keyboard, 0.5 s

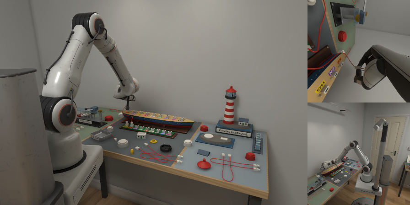R -173 394 1390, 35 50 79, -91 -3 42, 0, tips 24 54 153, 26 79 156, 9 64 88, -15 62 79, -32 60 72. Base. Camera 534, -1 29 96, 100 2 0

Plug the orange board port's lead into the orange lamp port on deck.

> d1 f38 s1 k3 e2 j3 thumb -1 -3 2 index -1 3 2
